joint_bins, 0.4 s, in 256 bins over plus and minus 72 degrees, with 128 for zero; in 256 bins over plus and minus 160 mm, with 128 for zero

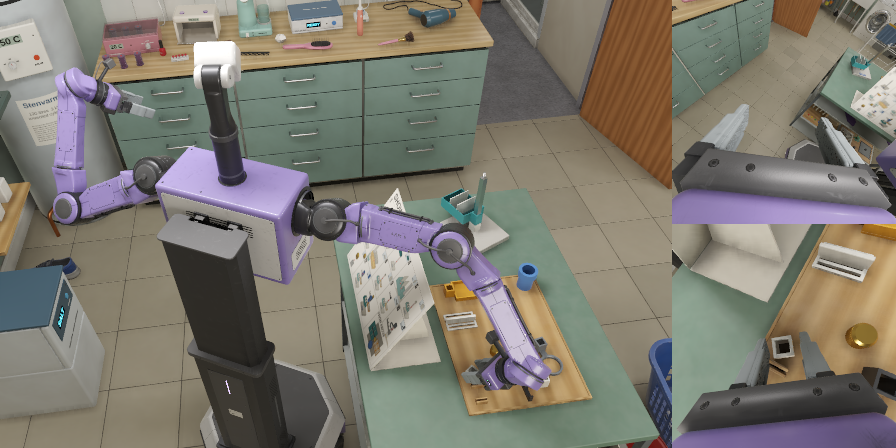R joints 141 83 -81 59 72 -104 28, 17 -650 36, 28 57 -77, 90 -44 0, 44. L joints 146 126 87 121 74 124 -63, 315 451 419, 61 -50 -62, -57 -82 10, 94. Torso joints 833. Base. Camera -881 -658 1419, 65 28 -70, 36 -93 -3

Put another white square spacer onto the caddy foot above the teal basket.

128 129 129 126 127 129 128 118 128 128 128 129 128 128 129 255 128 128 128 128
